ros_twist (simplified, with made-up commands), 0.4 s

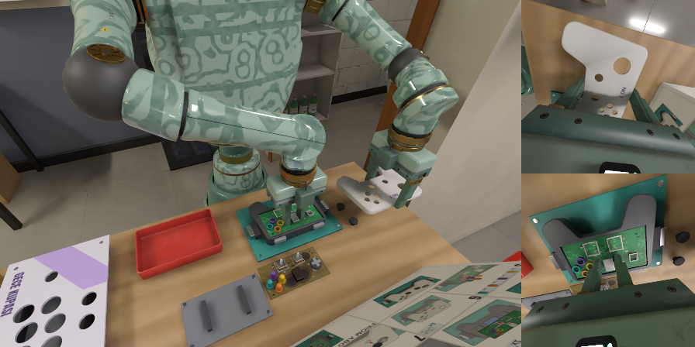R 419 4 863, 0 1 -100, 1 100 1, 24. L 466 201 915, 0 0 -100, 100 0 0, 79. Base. Camera 730 -198 1302, -71 28 -65, 38 92 -2

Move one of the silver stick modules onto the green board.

right_twist: {linear: {x: 0.041, y: -0.016, z: 0.073}, angular: {x: 0.00, y: 0.00, z: 0.00}}
right_gripper: {position: 0.024}
left_twist: {linear: {x: 0.000, y: 0.000, z: 0.000}, angular: {x: 0.00, y: 0.00, z: 0.00}}
left_gripper: {position: 0.069}
cmd_vel: {linear: {x: 0.000, y: 0.000}, angular: {z: 0.000}}
